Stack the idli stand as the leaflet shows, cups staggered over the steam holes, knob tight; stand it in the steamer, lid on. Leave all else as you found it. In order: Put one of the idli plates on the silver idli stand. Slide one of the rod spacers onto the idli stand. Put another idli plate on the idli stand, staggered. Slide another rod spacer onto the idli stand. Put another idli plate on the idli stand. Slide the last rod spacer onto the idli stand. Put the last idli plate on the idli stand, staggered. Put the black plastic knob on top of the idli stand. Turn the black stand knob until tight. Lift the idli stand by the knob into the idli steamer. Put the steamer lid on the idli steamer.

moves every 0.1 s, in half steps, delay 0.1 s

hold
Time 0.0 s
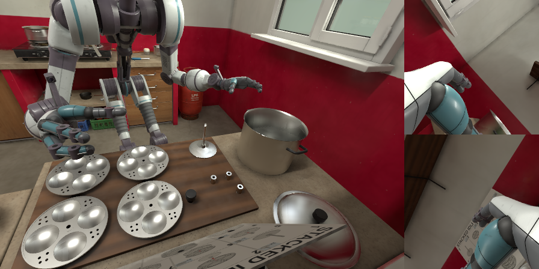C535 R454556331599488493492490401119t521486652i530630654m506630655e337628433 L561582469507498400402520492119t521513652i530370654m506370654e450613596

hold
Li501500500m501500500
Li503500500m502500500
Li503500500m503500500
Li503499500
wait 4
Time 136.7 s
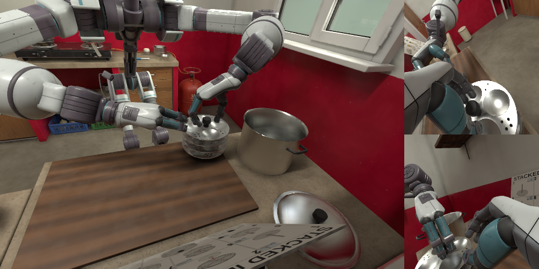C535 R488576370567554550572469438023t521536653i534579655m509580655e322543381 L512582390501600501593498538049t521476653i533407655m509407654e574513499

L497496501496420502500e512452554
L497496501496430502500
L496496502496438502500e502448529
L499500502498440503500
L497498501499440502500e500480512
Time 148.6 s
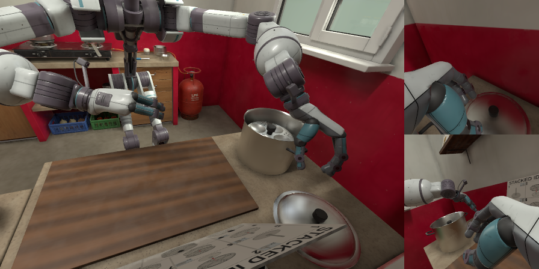C535 R470570375567554551572469438023t521536653i534579655m509580655e305539390 L585584338498590457402505517047t521476653i534408654m509408654e565517480

L513564447487466506500e445550428
L510552459491474504500
L506532474494484503500
L503516488496492500500
hold
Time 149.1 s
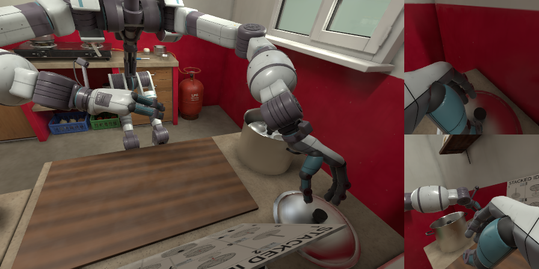C535 R470570375567554551572469438023t521536653i534579655m509580655e305539390 L588598325504586449400499492047t521476653i534408654m509408654e553527464

hold
hold
hold
L500500500
hold
L503500499
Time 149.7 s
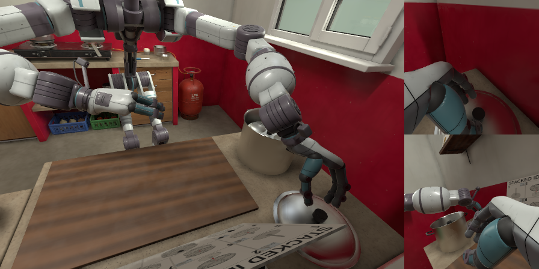C535 R470570375567554551572469438023t521536653i534579655m509580655e305539390 L588598325505585448400500490047t521476653i534408654m509408654e553528463

hold
hold
hold
L500514493
L498528487502500501500
L497538482
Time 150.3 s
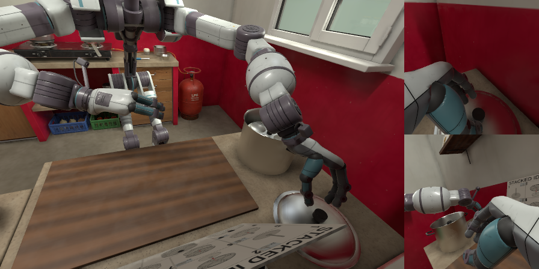C535 R470570375567554551572469438023t521536653i534579655m509580655e305539390 L589599324505585448400500490047t521476653i534408654m509408654e552529463

L499534483t500498500i500502500m501502500
L499530486t500499500i500501500m501500500
L502522492t500492499i499503500m500504499
L502512497t500499500i500501500m500501500
Lt500498500i500501500m500502500
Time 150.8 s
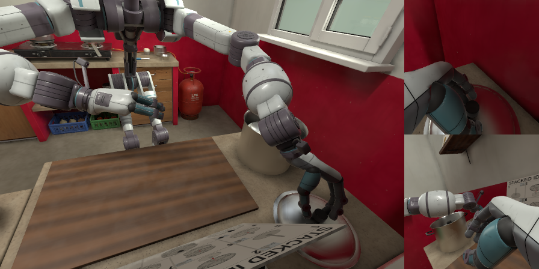C535 R470570375567554550572469438023t521536653i534579655m509580655e305539390 L588607321504586449400500491044t522474653i534409654m509410654e547534458

Lt501489498i500506499m499507499
Lt501484497i499509499m499509498
Lt502476494i499513498m499512497
Lt502479493i499512497m500511496
Lt502477492i499513496m500513496
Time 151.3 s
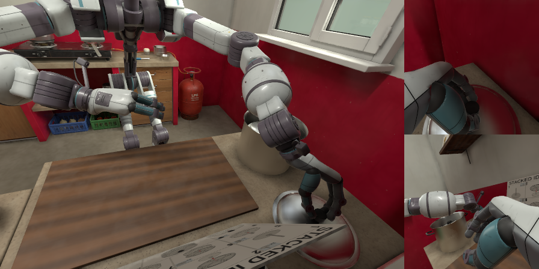C535 R470570375567554551572469438023t521536653i534579655m509580655e305539390 L588607320505586449400500491025t522461651i533416654m509417653e546534458

Li498514496
hold
Lt502477492m499513496
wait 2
L498478499e505482503
L498450499e511466504
L501412498500502500500e518450513
L500392500e518442513
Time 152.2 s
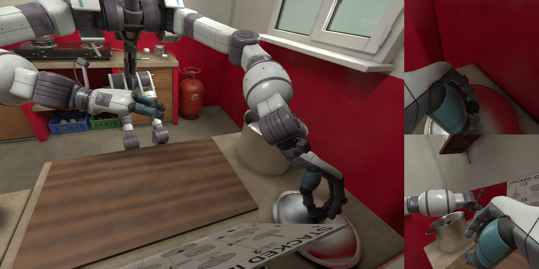C535 R470570375567554551572469438023t521536653i534579655m509580655e305539390 L588604320505586449400500491023t522461651i533417654m509418653e547531458

L501380503500504500500e520438517
L501380503e517442515
L500382504500504500500e517442515
L497386510500504500500e518444520
L492398533500506500500e535448544
